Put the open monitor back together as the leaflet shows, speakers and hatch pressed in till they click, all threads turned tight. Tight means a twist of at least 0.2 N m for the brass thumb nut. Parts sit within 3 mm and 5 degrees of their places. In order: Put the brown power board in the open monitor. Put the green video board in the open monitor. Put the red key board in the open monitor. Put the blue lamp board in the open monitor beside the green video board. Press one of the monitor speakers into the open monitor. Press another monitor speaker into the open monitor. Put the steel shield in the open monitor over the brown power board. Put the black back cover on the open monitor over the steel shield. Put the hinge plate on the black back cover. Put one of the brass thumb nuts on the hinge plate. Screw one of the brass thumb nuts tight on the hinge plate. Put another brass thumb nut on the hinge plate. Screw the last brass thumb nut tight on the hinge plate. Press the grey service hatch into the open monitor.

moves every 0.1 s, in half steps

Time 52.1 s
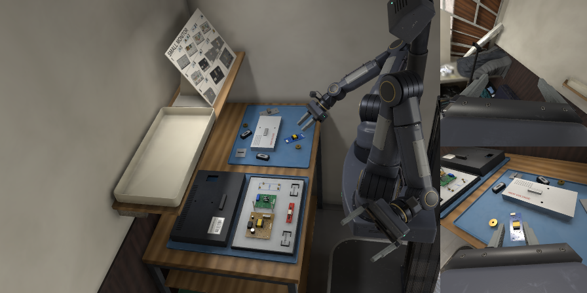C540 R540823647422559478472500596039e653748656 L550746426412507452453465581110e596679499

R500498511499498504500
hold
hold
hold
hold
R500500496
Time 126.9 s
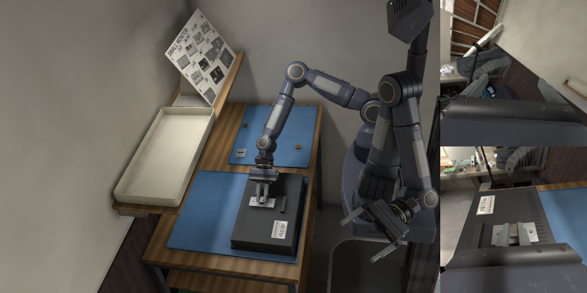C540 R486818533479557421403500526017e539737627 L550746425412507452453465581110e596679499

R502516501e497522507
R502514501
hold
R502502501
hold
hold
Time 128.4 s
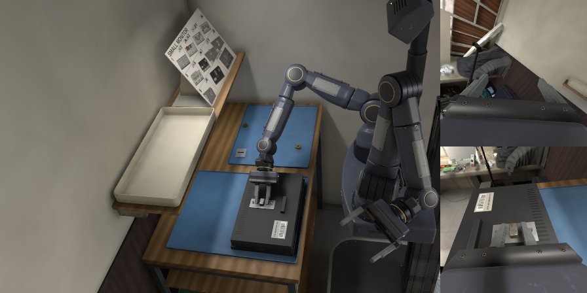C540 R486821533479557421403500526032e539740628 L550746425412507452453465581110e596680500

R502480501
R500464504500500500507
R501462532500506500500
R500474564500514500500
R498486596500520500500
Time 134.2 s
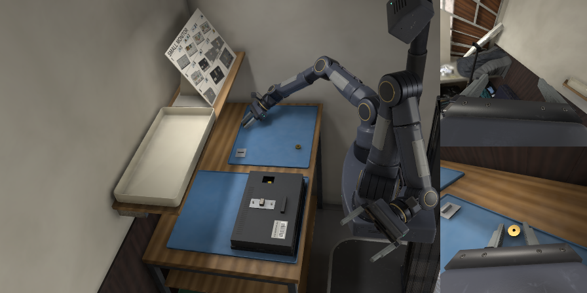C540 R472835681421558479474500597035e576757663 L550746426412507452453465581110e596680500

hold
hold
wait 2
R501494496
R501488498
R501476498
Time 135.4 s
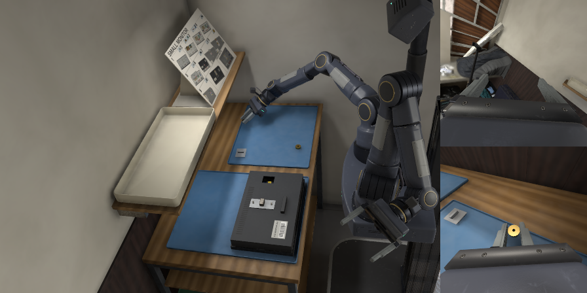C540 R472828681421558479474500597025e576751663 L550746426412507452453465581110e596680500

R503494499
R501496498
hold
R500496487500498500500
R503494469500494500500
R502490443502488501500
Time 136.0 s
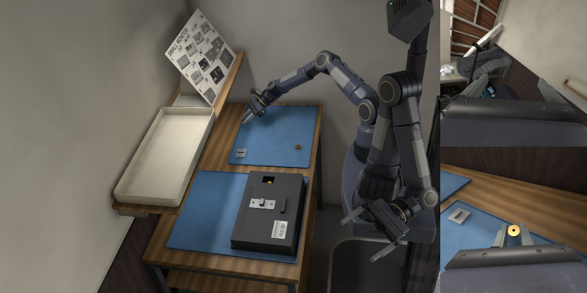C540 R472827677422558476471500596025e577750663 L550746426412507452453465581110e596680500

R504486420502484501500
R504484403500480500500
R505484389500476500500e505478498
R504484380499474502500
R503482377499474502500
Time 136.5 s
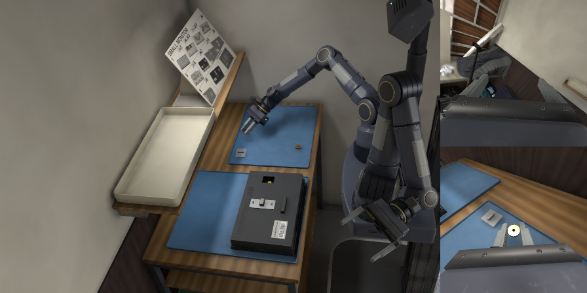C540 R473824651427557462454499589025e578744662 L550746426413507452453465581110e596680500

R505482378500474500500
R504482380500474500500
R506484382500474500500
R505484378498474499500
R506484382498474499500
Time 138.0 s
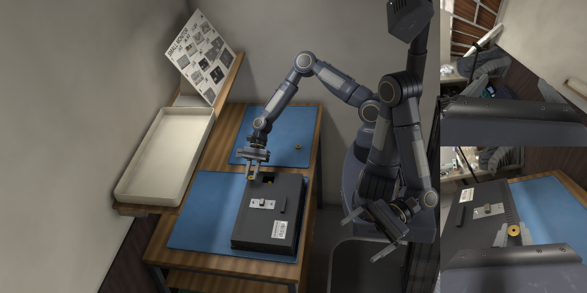C540 R477814560468557425408500539025e551734640 L550746425413507452453465581110e596679499

R507492396499478502500
R507494413499482502500
R506496434500486500500
R505500457500490500500
R503502475500494500500
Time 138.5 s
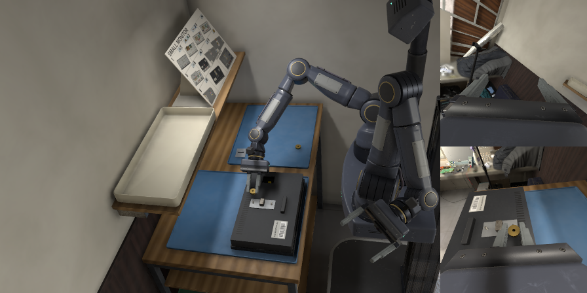C540 R478814542478557421404500527025e542734629 L550746425412507452453465581110e596679499

R503504486
hold
hold
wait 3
R501498503
hold
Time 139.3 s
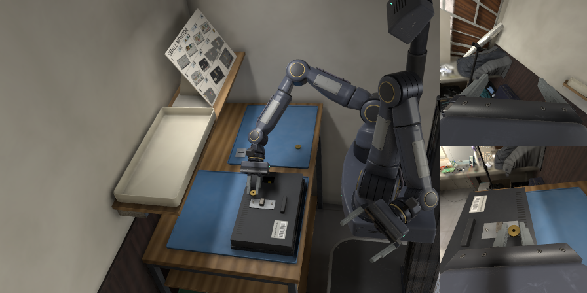C540 R478814541479557421403500526025e541735628 L550746425412507452453465581110e596679499

hold
hold
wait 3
R500500489
R498502478
R496506471
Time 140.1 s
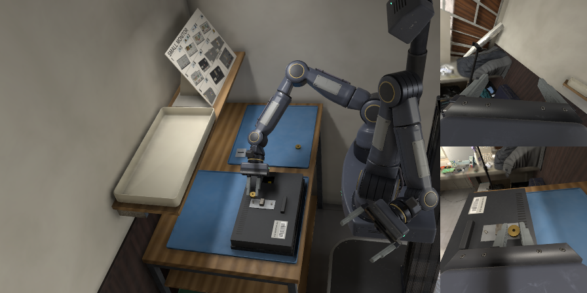C540 R478814539479557421403500526025e540735627 L550746425412507452453465581110e596679499

R495508474
R497510484
R500510494
R503510499
R502508501
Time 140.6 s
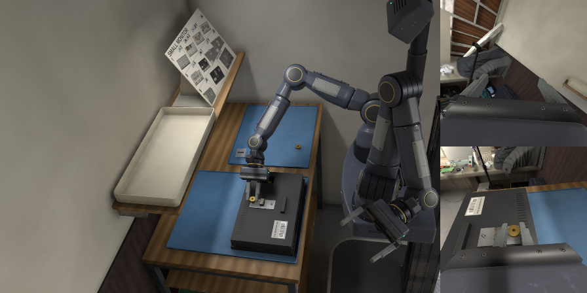C540 R477817536479557421403500526025e537738624 L550746425412507452453465581110e596679499

R502510501
R502512501e499514504
Re499512504
hold
hold
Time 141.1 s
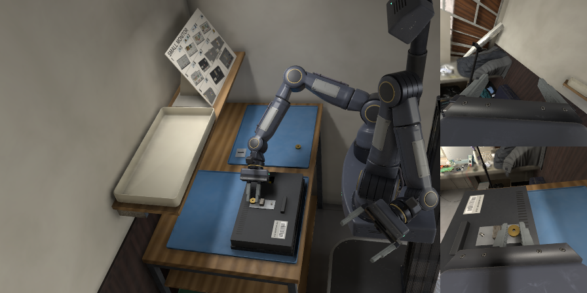C540 R477819536479557421403500526025e537740625 L550746425412507452453465581110e596680500

hold
R502502501504500500510
R502502501509500499508
R502502501516500497500
R502502501522500493500
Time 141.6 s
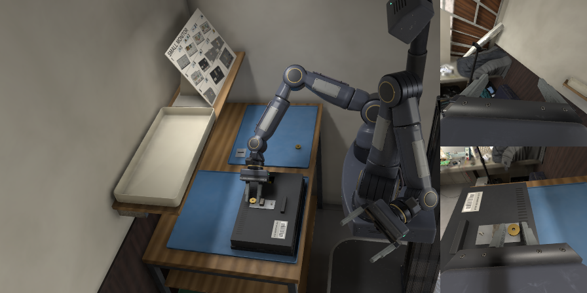C540 R477820536480563425403499526033e537737622 L550746425412507452453465581110e596680500

R502500501526500493500
R504500501531500490500
R503502503536500490500
R501500503538500491500
R501500503535500492500
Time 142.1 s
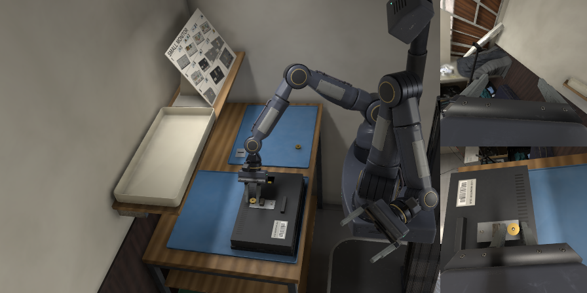C540 R477821537486584447403500526033e536721601 L550746425413507452453465581110e596680500

R503502503536500490500
R504502506536500490500
R503502503538500491500
R503502503538500491500
R503502503536500490500
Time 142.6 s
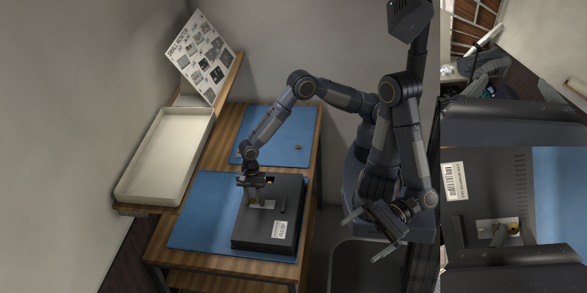C540 R477821537494597476403500526033e538716577 L550747425413507452453465581110e596680500

R503502503533500491500
R503502503531500492500
R503502503526500493500
R503500503521500495500
R504498501511500498500
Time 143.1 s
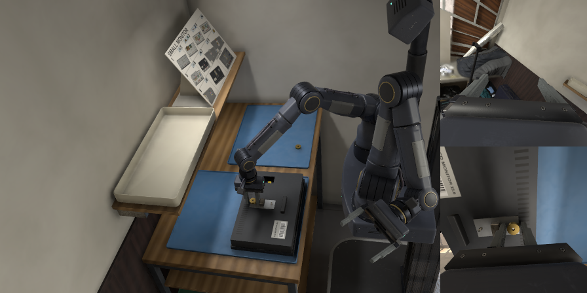C540 R477822538500600500403500526033e539720562 L550747425413507452453465581110e596680500

hold
hold
hold
R502500501500456500500
R502500501500412500500e489504530
R501498503500390500500
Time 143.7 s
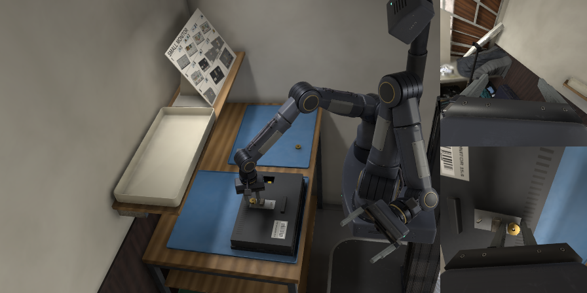C540 R478822538500600500401500487033e538721564 L550747425412507452453465581110e596680500

R501496503500390500500
R502498501500392500500
R502498501500388500500
R502498501500388500500
R502498501500388500500
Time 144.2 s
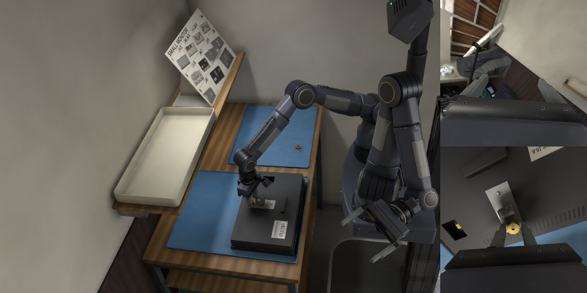C540 R477822538500600500456500410033e535722571 L550747425412507452453465581110e596680500

R504498501500390500500
R504498501500392500500
R504498501500392500500
R502500501500388500500e488516532
R502500501500392500500
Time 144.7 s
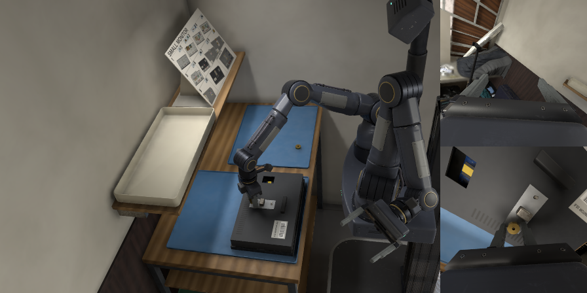C540 R478822538500600500541500409033e533725578 L550747425412507452453465581110e596679499

R502498501500390500500
R503498499500390500500
R502498501500390500500
R504500501500392500500
R504500501500388500500
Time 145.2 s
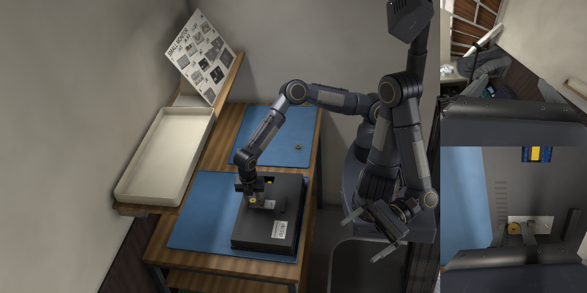C540 R478822538500600500600500492033e531729584 L550747425412507452453465581110e596679499

R502498501500390500500
R502498501500388500500
R502498501500390500500
R502500501500390500500e494522521
R502498501500390500500
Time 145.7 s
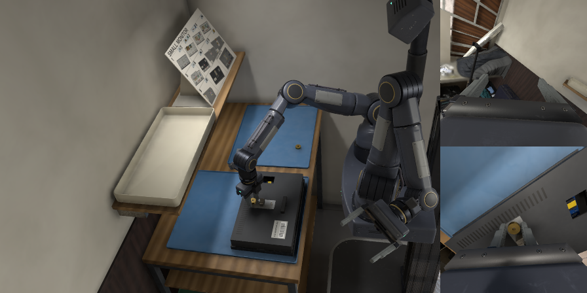C540 R478822538500600500568500573033e529733589 L550747425412507452453465581110e596679499

R502498501500392500500
R502498501500388500500
R502500501500396500483
R502500501500434500500
R502498501499480502500
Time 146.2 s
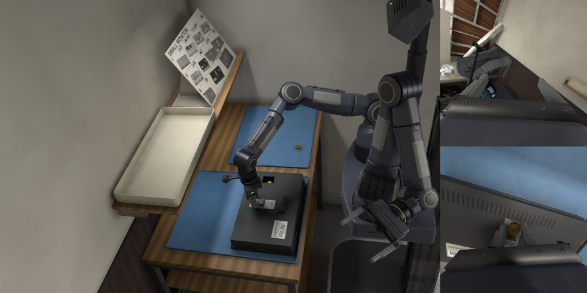C540 R477822538500600500488500599033e528737591 L550746425412507452453465581110e596679500

R502498501499542502500
R504498501500590500500e503490493
R504498501500612500500
R504498500498616499500
R503498499498616499500
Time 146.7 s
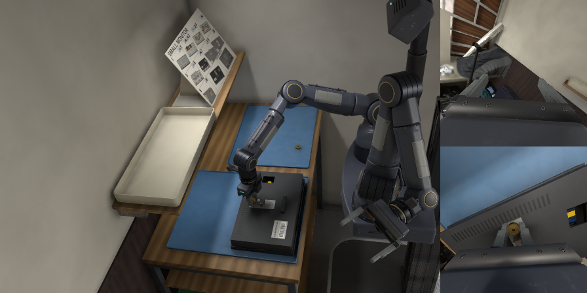C540 R477822538500600500564500577024e529734590 L550747425412507452453465581110e596680500

R503498499500618500500
R503498499500620500500
R503498499500616500500e506486485
R503498499500618500500
R501498498500616500500
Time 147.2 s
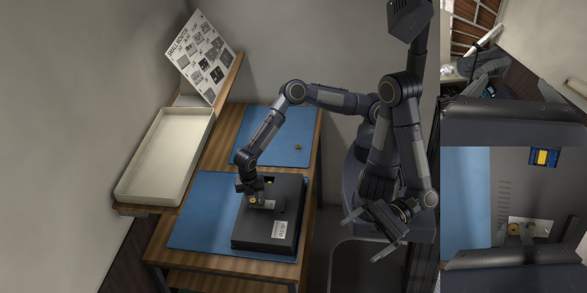C540 R478822538500600500599500483024e530729585 L550746425412507452453465581110e596679499

R501498498500618500500
R501498498499618502500
R501498498499620502500
R501498498499618502500
R500498500499616502500
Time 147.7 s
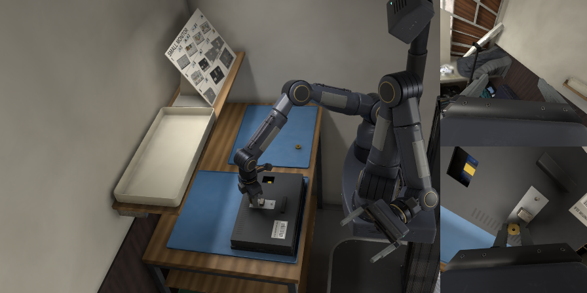C540 R478822538500600500535500406024e533725578 L550747425412507452453465581110e596679499

R500498500499618502500
R500498500499618502500e508490478
R500498500499616502500
R500498500500616500500
R500498500500618500500
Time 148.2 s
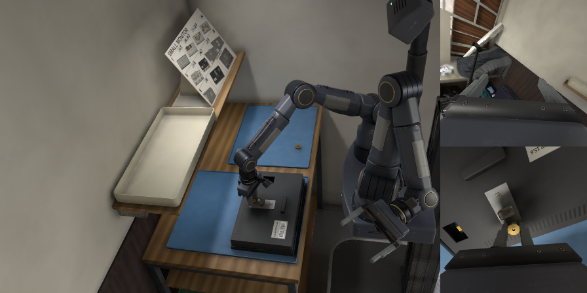C540 R478822538500600500437500423024e535722572 L550747425413507452453465581110e596680500

R499498502499618502500
R499498502499618502500
R499496502500616500500
R501496503500618500500
R501496503502616501500
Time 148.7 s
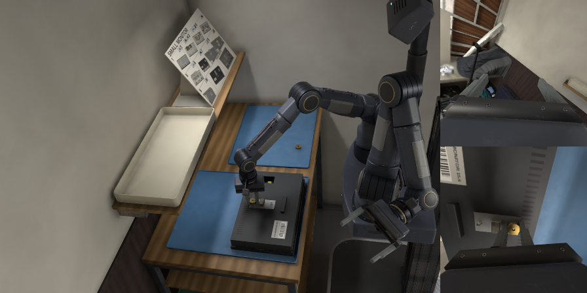C540 R478822538500600500401500517024e538721563 L550747425413507452453465581110e596680500

R501496503502616501500
R501496503500616500500
R501496503500612500500e510500474
R502496501502572501500
R502496501502530501500
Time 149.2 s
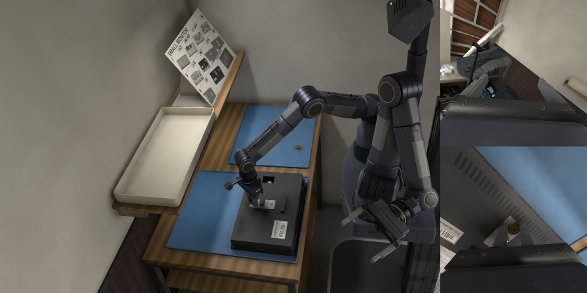C540 R477822538500600500445500584024e541721556 L550747425412507452453465581110e596679500

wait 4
R504496501
R504494501
hold
hold
R504494501500498500510
R504494501500490500507
R504494501500454500500
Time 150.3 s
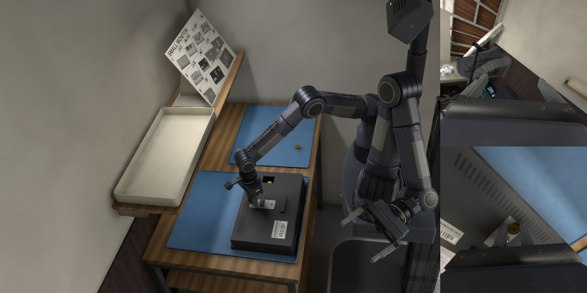C540 R477822538500600500444500583024e541721556 L550747425412507452453465581110e596679499

R504494501500412500500
R504496501500388500500
R503500503500384500500
R501500503500384500500
R502498501500384500500
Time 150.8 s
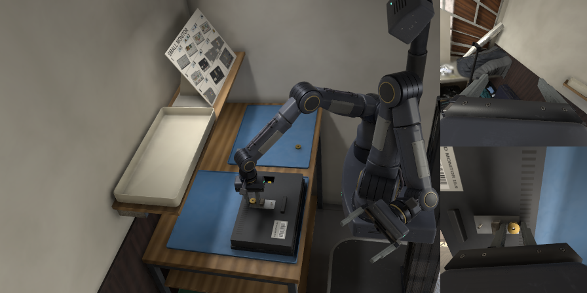C540 R478822538500600500400500506031e538720563 L550747425412507452453465581110e596679499

R502498501500386500500
R502498501500384500500e487506540
R504498501500384500500
R504500501500382500500
R502500501500386500500
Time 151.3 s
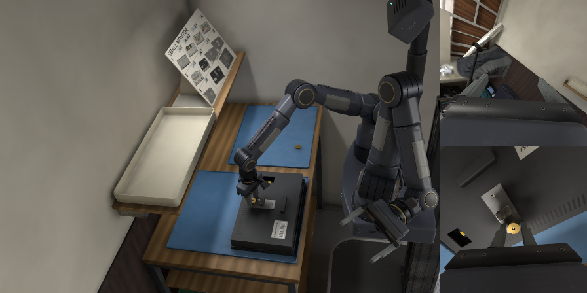C540 R478822538500600500443500418031e535722572 L550747425412507452453465581110e596679499

R502500501500384500500
R502498501500384500500
R504498501500386500500
R504498501500384500500
R504498501500386500500
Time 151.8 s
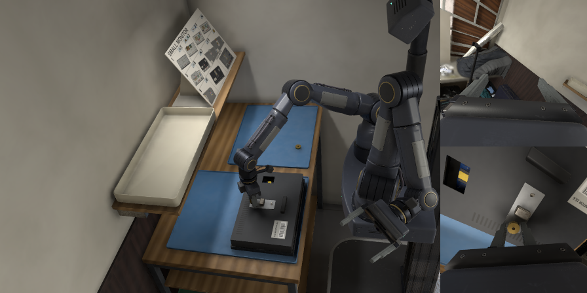C540 R478822538500600500541500409031e533725579 L550747425412507452453465581110e596679499

R502498501500386500500
R502498501500384500500
R502498501500384500500
R502500501500386500500
R502500501500384500500e491522524
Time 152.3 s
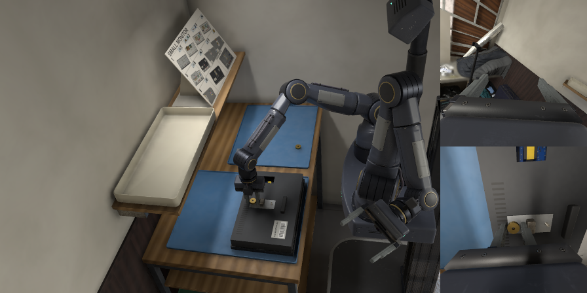C540 R478822538500600500599500488031e531729584 L550747425412507452453465581110e596679499

R502498501500384500500
R502498501499384502500
R502498501499384502500
R504500501500384500500
R502500501500386500500
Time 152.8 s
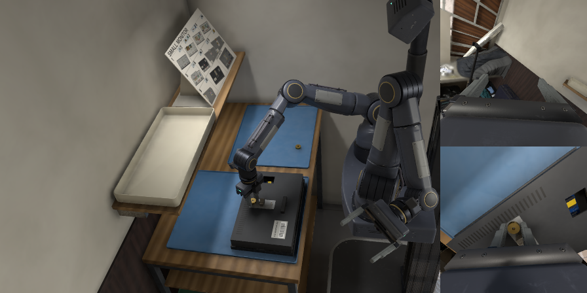C540 R478822538500600500570500571031e529733589 L550747425412507452453465581110e596679499

R502498501500382500500
R502496501500390500484e496520516
R502498501499432502500
R502500501499482502500
R502498501500542500500
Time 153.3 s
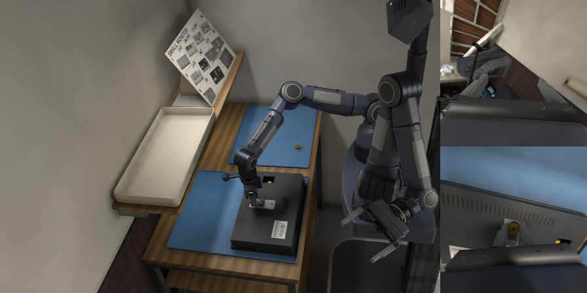C540 R478822538500600500496500600025e528737592 L550746425412507452453465581110e596680500

R502498501500590500500
R502498501500614500500
R502498501500616500500
R502498501500618500500e505486487
R502498501500618500500
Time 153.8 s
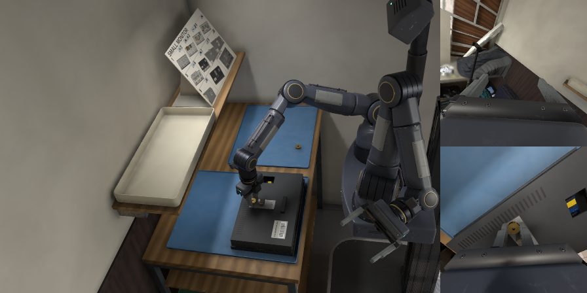C540 R478822538500600500577500564025e529732589 L550747425412507452453465581110e596680500

R502498501500618500500
R502498501500616500500
R502498501500618500500
R502498501500620500500
R502498501500618500500
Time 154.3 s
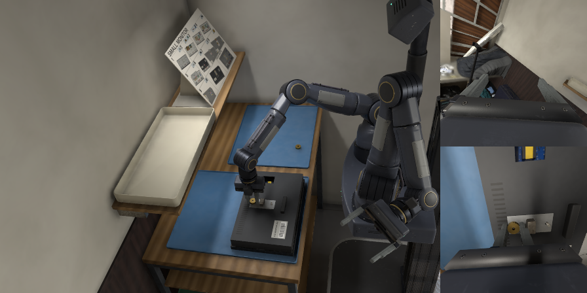C540 R478822538500600500594500465025e531728583 L550747425413507452453465581110e596680500

R502498501500616500500e507486481
R502498501500618500500
R502498501500616500500
R502498501500618500500
R502498501500616500500
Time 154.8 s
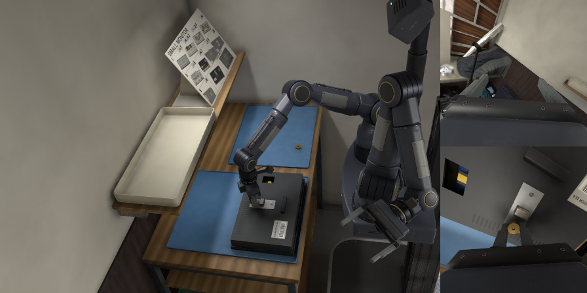C540 R478822538500600500518500402025e533724577 L550747425412507452453465581110e596680500

R502498501500618500500
R502498501499616502500
R502498501499616502500
R502498501500618500500e509492476
R502498501500616500500
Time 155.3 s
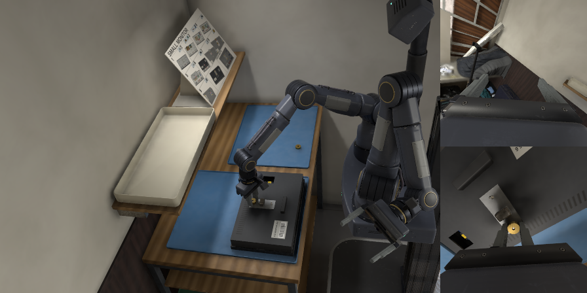C540 R478822538500600500424500436025e536721570 L550747425413507452453465581110e596679500

R502496501499616502500
R502496501499618502500
R502496501500618500500
R502496501500618500500
R502496501499618502500
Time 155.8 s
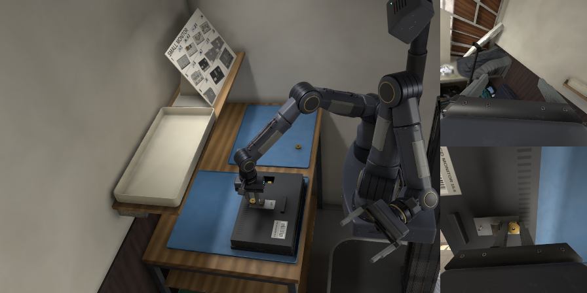C540 R478822538500600500406500533025e539720561 L550747425412507452453465581110e596679499

R502496501499616502500
R502496501500610500500
R502496501500570500500
hold
hold
